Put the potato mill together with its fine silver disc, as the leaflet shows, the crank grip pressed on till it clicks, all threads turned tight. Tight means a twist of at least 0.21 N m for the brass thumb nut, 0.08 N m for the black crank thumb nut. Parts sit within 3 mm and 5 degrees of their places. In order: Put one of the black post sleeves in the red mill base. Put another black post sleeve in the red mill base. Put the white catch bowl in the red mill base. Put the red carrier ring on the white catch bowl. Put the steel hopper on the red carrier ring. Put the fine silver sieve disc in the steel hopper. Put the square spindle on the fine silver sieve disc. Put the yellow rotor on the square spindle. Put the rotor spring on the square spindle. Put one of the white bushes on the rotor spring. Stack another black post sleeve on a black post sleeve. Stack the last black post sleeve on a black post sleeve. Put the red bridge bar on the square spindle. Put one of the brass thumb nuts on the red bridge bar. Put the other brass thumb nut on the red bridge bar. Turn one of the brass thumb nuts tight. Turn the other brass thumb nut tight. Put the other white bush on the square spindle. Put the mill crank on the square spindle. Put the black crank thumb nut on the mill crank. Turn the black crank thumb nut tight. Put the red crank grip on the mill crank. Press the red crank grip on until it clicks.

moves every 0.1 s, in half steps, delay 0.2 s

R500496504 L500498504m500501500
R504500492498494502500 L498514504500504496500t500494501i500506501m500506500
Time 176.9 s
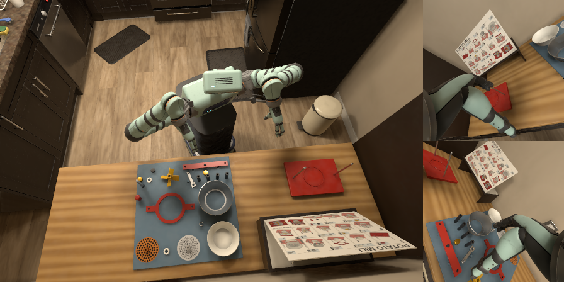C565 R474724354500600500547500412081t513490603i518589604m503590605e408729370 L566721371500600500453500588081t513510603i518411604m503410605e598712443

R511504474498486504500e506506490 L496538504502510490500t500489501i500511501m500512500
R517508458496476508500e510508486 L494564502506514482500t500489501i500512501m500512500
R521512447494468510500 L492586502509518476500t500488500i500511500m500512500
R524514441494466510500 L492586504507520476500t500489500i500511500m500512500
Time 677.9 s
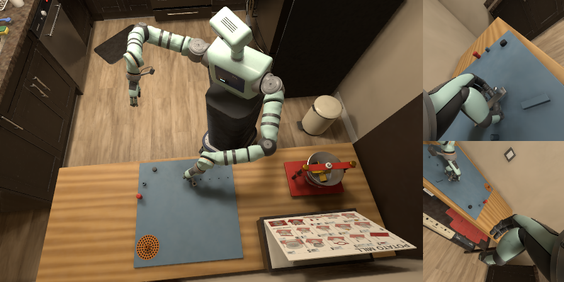C565 R405729414486599506484503401040t513513604i517566605m503565605e407704505 L469793335500600500591500542005t514474590i515450592m505463557e564740356

Lm500500498
hold
L502490500
L500468496500498500500
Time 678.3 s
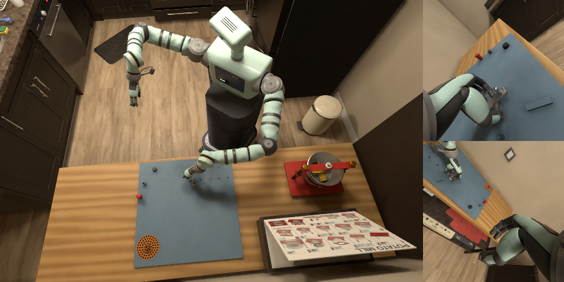C565 R405729414486599506484504401040t513513604i517566605m503565605e407704505 L469792335500600500591500542005t514474590i515450592m505463554e564739356

L498442488500496500500
L496418482498496500500
L495404478498494500500
L495398476498494500500
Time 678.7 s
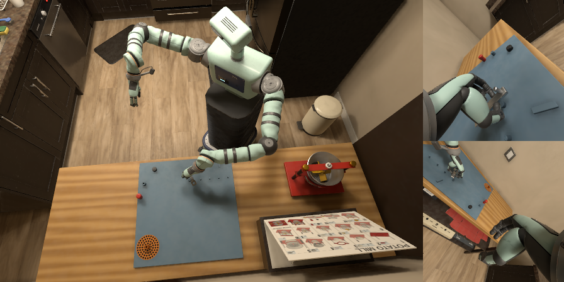C565 R405729414486599506484503401040t513513604i517566605m503565605e407704505 L469783333500600500590500544005t514474590i515450592m505463553e563734356

L495396476498494502500
L497398476498494502500
L497398476498494500500
L495398476498494500500
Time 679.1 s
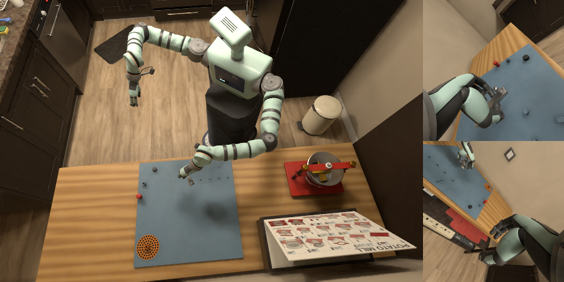C565 R405729414486599506484503401040t513513604i517566605m503565605e407704505 L467761327499600498588501548005t514474590i515450592m505463553e559723356

L495402478496496502500
L496420482496496502500
L500442488498496500500
L502470494
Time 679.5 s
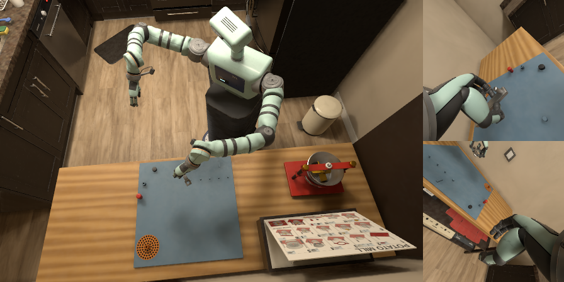C565 R405729414486599506484503401040t513513604i517566605m503565605e407704505 L465738321499600497586503552005t514474590i515450592m505463553e554713358

hold
hold
hold
hold
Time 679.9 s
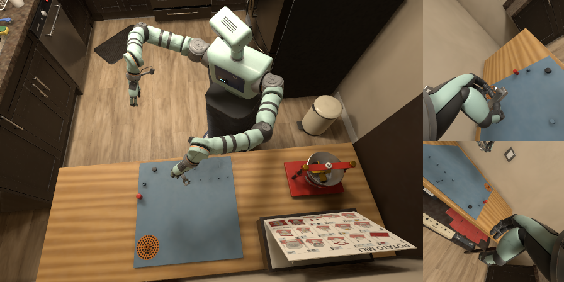C565 R405729414486599506484504401040t513513604i517566605m503565605e407704505 L465735320499600496585503552005t514474590i515450592m505463553e552711359

B500500501
B500500506
B500500515
B500500525
L504498500 B500500534
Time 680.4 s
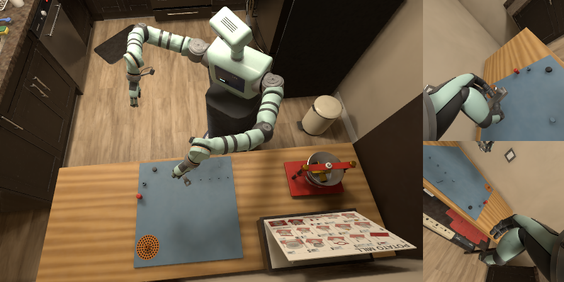C565 R406729411486599505486503401040t513513604i517566605m503565605e406704503 L468735319499600496584503554005t514474590i515450592m505463553e555711360

B500500542
B500499550
B500499558
B500500564
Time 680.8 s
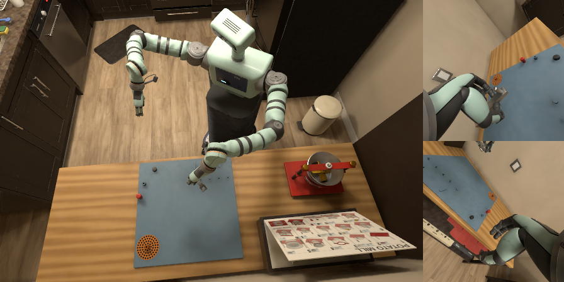C565 R416729395486599504499504400040t513513604i517566605m503565605e404704486 L489735311500600496576503564005t514474590i515450592m505463553e569711363

B500500569
B500500574
B500500577
B500500579
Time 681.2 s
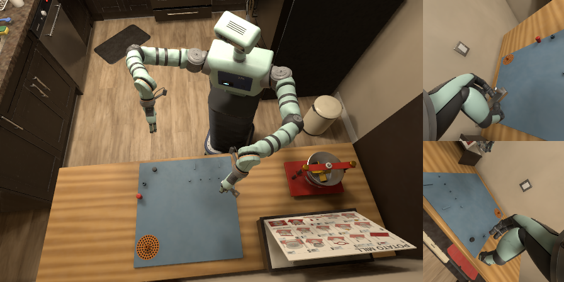C565 R436730372485599501520504402040t513513604i517566605m503565605e405704458 L525735305500600496561503579005t514474590i515450592m505463553e593711372

B499499579
B499499579
B500500578
B500500576
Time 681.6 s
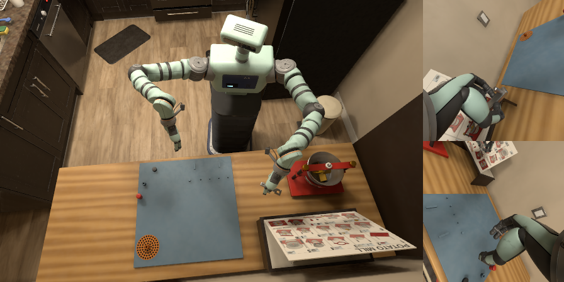C565 R468729349486599497546504411040t513513604i517566605m503565605e414704427 L572735309501600496537503593005t514474590i515450592m505463553e616711389

B500499571
B500499566
B500500560
B500500554
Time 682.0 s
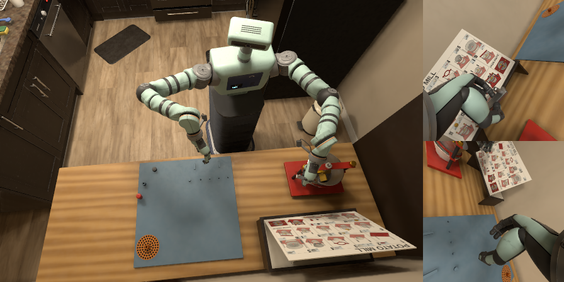C565 R495729338487599494562504421040t513513604i517566605m503565605e428704401 L604735318502600497519503598005t514474590i515450592m505463553e634711409

B500500547
B500500538
B500500529
B500500520
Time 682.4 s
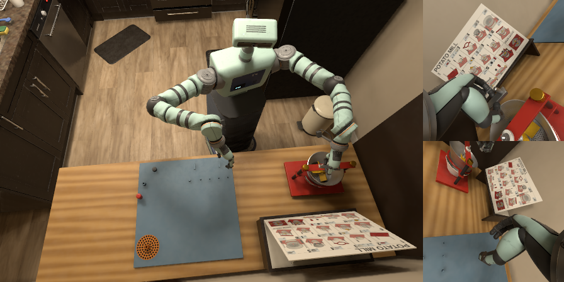C565 R517729333488599492573504432040t513513604i517566605m503565605e441704386 L629735331502600497503503600005t514474590i515450592m505463553e643711424

B500500511
hold
hold
hold
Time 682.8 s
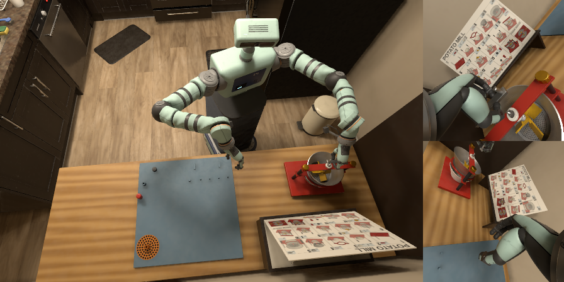C565 R521729332488599491575504434040t513513604i517566605m503565605e444704382 L633735334503600497500503600005t514474590i515450592m505463553e645711428

hold
hold
L510508508498498500500
L518522512498496500500
L512532510
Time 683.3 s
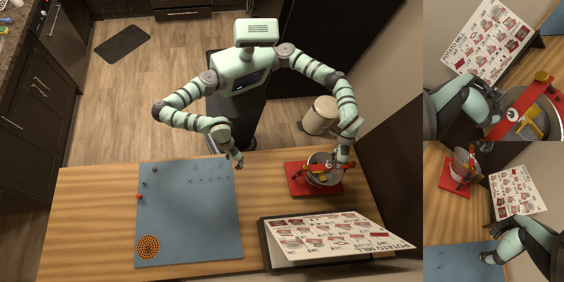C565 R521729332488599492575503434040t513513604i517566605m503565605e444704382 L633736334503600497500503600005t514474590i515450592m505463553e646712429

L504536506
L502522502
hold
hold
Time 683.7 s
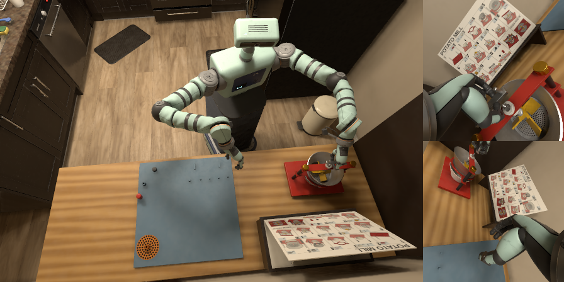C565 R521729332488599492575504434040t513513604i517566605m503565605e444704382 L635743335503600497499503600005t514474590i515450592m505463553e649716430

hold
L482500506
L466504505498502500500
L462504503
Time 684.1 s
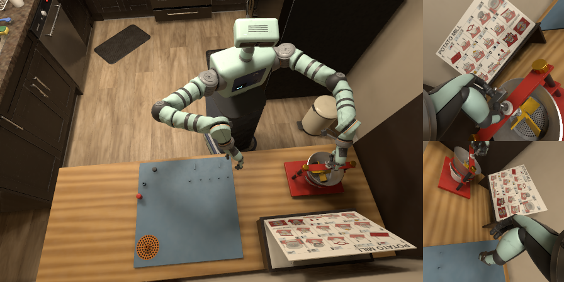C565 R521729332488599491575503434040t513513604i517566605m503565605e444704382 L633743335503600497499503600005t514474590i515450592m505463553e648716430

L462504503
L468506503
L476508503500502500500
L488508504
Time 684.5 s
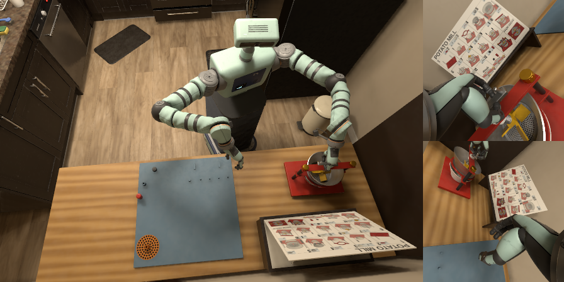C565 R521729332488599492575503434040t513513604i517566605m503565605e444704382 L625745335503600496500504600005t514474590i515450592m505463553e647716429

L498508504
L502508504
L502508504500498500500
L500508502500494500500
